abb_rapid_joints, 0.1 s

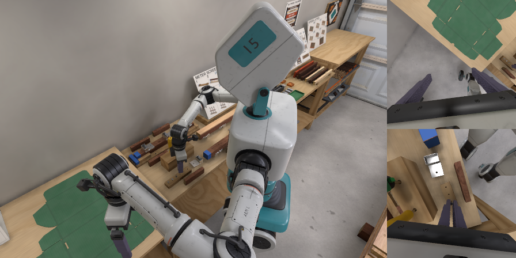R joints 73 19 -93 101 -108 84 50, 394 -29 60, 0 0 -100, -55 84 0, 8. L joints 4 110 14 105 114 -101 38, 346 455 358, 0 0 -100, 33 -94 0, 128. Torso joints 357. Base. Camera 63 718 1020, 25 -72 -64, -95 -32 -1
T_ROB_R: MoveAbsJ [73.0,19.1,-93.1,100.6,-107.6,84.4,49.6], vmax, fine, tool0;
T_ROB_R: g_MoveTo 7.9;
T_ROB_L: MoveAbsJ [3.8,109.5,13.8,104.7,113.6,-101.2,38.3], vmax, fine, tool0;
T_ROB_L: g_MoveTo 128.0;
Set_torso [356.7];
Set_base [0.0,0.0,0.0];

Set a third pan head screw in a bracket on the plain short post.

T_ROB_R: MoveAbsJ [74.9,23.8,-91.1,108.6,-105.4,87.5,55.2], vmax, fine, tool0;
T_ROB_R: g_MoveTo 0.0;
T_ROB_L: MoveAbsJ [3.8,109.6,13.8,104.8,113.6,-101.2,38.4], vmax, fine, tool0;
